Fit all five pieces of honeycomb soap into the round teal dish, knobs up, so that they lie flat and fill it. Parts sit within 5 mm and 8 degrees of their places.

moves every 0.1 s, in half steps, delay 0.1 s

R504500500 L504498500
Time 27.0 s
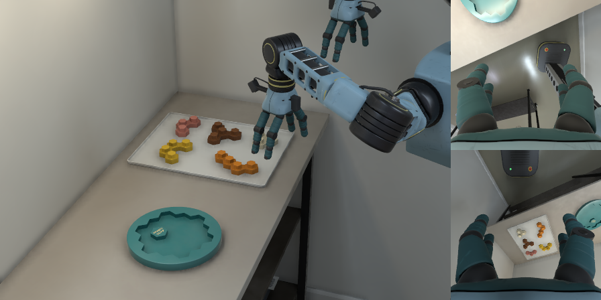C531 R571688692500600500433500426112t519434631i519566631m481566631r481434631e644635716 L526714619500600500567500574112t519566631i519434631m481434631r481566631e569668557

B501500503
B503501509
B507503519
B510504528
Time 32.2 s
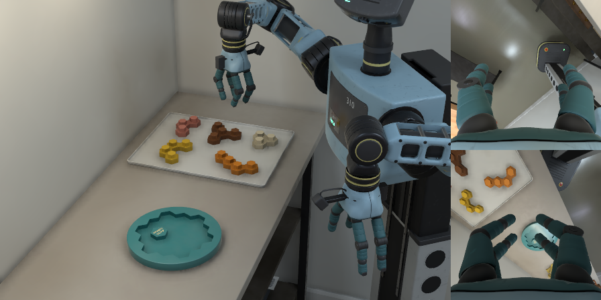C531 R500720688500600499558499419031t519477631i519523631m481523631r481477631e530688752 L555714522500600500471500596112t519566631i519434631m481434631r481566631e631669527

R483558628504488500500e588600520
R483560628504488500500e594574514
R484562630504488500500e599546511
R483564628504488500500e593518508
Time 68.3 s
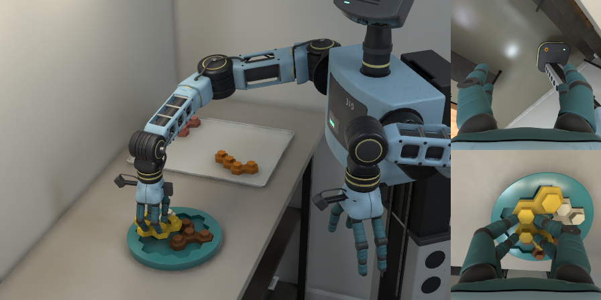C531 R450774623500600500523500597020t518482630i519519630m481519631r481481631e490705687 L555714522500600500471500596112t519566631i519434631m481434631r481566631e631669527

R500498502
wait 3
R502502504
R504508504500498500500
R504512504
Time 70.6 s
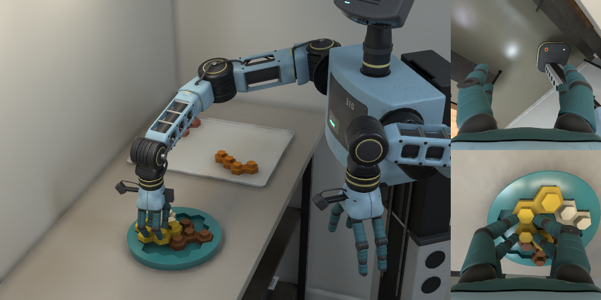C531 R451779623500600500522499598020t518483631i519518630m481519631r481481631e491707686 L555714522500600500471500596112t519566631i519434631m481434631r481566631e631669527

R503498506498500504500
R503500506
R502506504
R502508504
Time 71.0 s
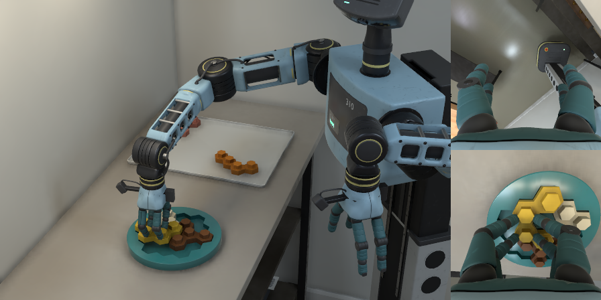C531 R451779623499600500522501598020t518483631i519518630m481519631r481481631e491707688 L555714522500600500471500596112t519566631i519434631m481434631r481566631e631669527

R502510502
R500510502
R500510502
R502510504
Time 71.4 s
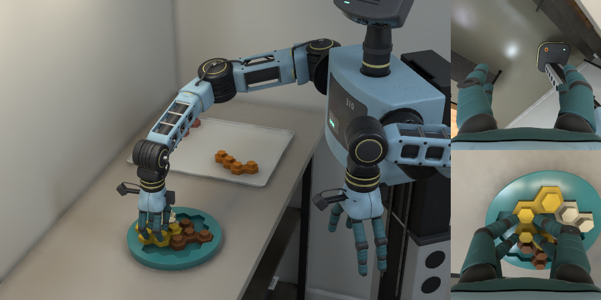C531 R451781623499600500522500598020t518483631i519518630m481519631r481481631e491708687 L555714522500600500471500596112t519566631i519434631m481434631r481566631e631669527

R502510504
hold
hold
hold
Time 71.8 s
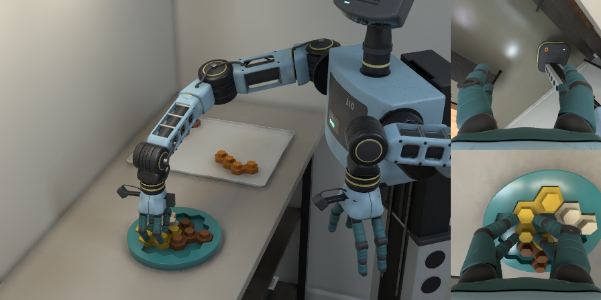C531 R451783624499600500522501598020t518483631i519518630m481519631r481481631e491709687 L555714522500600500471500596112t519566631i519434631m481434631r481566631e631669527

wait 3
R500498504
hold
hold
Rt500505498i501491497m501489496r501512495
Rt500502500i500496499m500495499r500505499
Rt500499500i500501500m500501500r500499500
R502500504t500497500i500503500m500503500r500497500
Rt500497500i500503500m500503500
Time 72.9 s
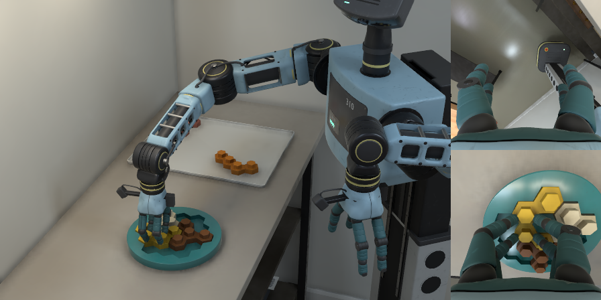C531 R451783624499600500522501598021t518482631i519519631m481520631r481480631e491709687 L555714522500600500471500596112t519566631i519434631m481434631r481566631e631669527

hold
Rt500499500i500501500m500502500r500499500
R502498504m500502500
R502494502m500503500
R502482502
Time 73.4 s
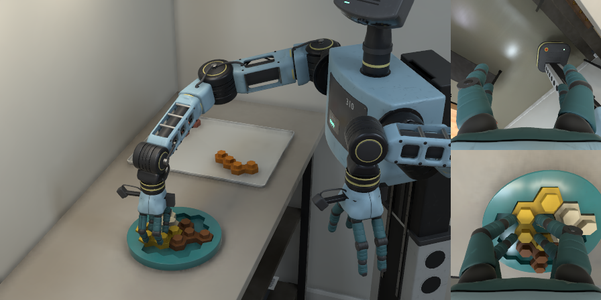C531 R451783624499600500522500598027t518479631i519522631m481522631r481477631e491709687 L555714522500600500471500596112t519566631i519434631m481434631r481566631e631669527

R500466504m500501500
R502454524498496500500
R507450552500492500500t500499500m500499500
R510456587500488498500i500501500
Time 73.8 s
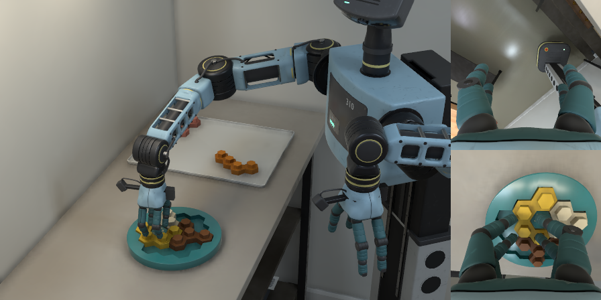C531 R451777625498600500521501598027t518479631i519522631m481524631r481477631e491707689 L555714522500600500471500596112t519566631i519434631m481434631r481566631e631669527

R513468617500484498500t500499500
R514482639500482498500t500499500
R515492647500480498500
R517496649500480498500
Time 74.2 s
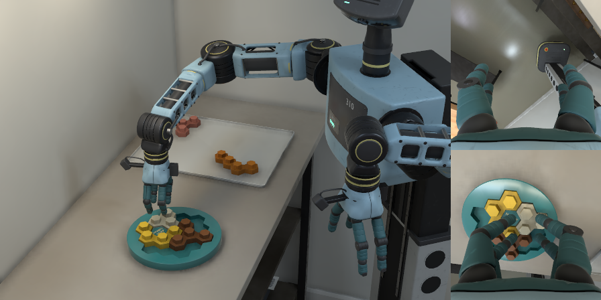C531 R452772644498600499512501599029t518477631i519522631m481523631r481477631e492703706 L555714522500600500471500596112t519566631i519434631m481434631r481566631e631669527

R517498649502480498500
R517500649502480498500
R515500649502480498500
R515500649502480500500
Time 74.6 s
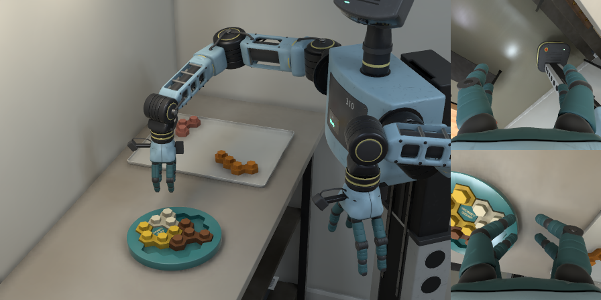C531 R454772669499600499501501600029t518477631i519523631m481523631r481477631e500702726 L555714522500600500471500596112t519566631i519434631m481434631r481566631e631669527

R515500647500478500500
R517500647500480500500
R517500647502480498500
R517500647502480498500
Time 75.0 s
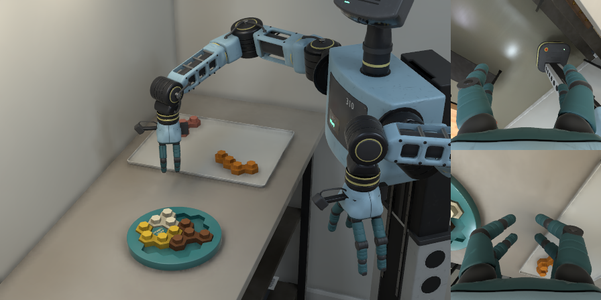C531 R456772693499600498489501599029t518477631i519523631m481523631r481477631e512701741 L555714522500600500471500596112t519566631i519434631m481434631r481566631e631669527

R515500645502480498500
R515500645502480500500
R515498645502480500500
R517498645502480500500
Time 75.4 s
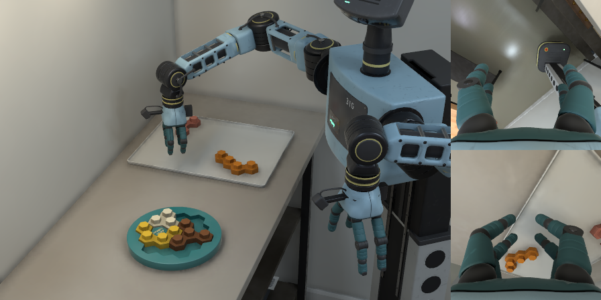C531 R459772717500600499477501597029t518477631i519523631m481523631r481477631e524700750 L555714522500600500471500596112t519566631i519434631m481434631r481566631e631669527

R517498645502480500500
R517498645502480500500
R515500645502480500500
R515500645502480500500
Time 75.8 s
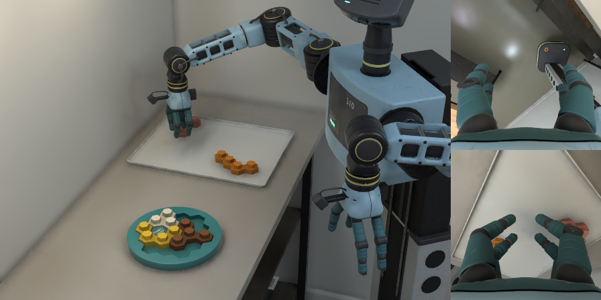C531 R461772742500600499466501594029t518477631i519523631m481523631r481477631e533698754 L555714523500600500471500596112t519566631i519434631m481434631r481566631e631669527

R515500645502480500500
R516502635502480500500
R515506621502482502500
R513512599502486502500
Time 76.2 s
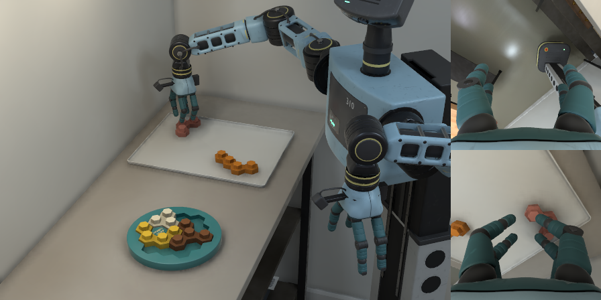C531 R463773765501600499456501590029t518477631i519523631m481523631r481477631e536698755 L555714523500600500471500596112t519566631i519434631m481434631r481566631e631669527

R509518580502488502500
R507522556
R505524534502494500500
R504520518
